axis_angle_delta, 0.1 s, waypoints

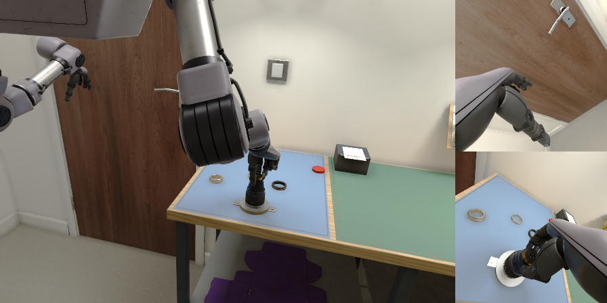R 252 -371 102, 0 1 -100, 97 -25 0, 33, tips 14 21 124, 22 69 125, 5 68 125, -12 42 56, -28 40 51. L 419 353 252, 17 30 -94, -98 -2 -18, 96, tips 15 12 123, 26 -105 124, 5 -106 125, -16 -106 122, -40 -102 103. Base. Camera -574 -470 544, 89 21 -40, 25 -97 5

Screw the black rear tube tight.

right position: 0.0 0.0 0.0; rotation: -0.02 0.00 -1.00 27.2; gripper: 1.9; thumb: 0.1 0.8 -0.1; index: 0.0 -0.5 -0.1; middle: 0.0 -0.4 -0.1; ring: 0.0 -0.1 0.1; little: 0.0 -0.1 0.1
left position: 0.0 0.0 0.0
base: 0.0 0.0 0.0
